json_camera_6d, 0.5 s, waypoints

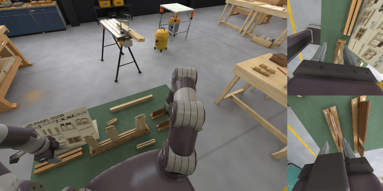R 200 166 895, 9 63 77, -30 -72 62, 44. L -430 298 576, 1 66 75, -40 -69 61, 54. Base. Camera 1695, 0 -66 -75
{"right": {"position": [0.200, 0.166, 0.895], "rotation": [-0.949, 0.290, -0.125, -0.303, -0.722, 0.622], "gripper": 0.044}, "left": {"position": [-0.430, 0.298, 0.576], "rotation": [-0.918, 0.303, -0.257, -0.397, -0.687, 0.609], "gripper": 0.054}, "base": [0.000, 0.000, 0.000]}

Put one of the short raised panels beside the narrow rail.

{"right": {"position": [0.190, 0.173, 0.910], "rotation": [-0.912, 0.365, -0.185, -0.400, -0.697, 0.595], "gripper": 0.044}, "left": {"position": [-0.430, 0.298, 0.576], "rotation": [-0.916, 0.300, -0.265, -0.400, -0.684, 0.610], "gripper": 0.054}, "base": [0.000, 0.000, -0.001]}
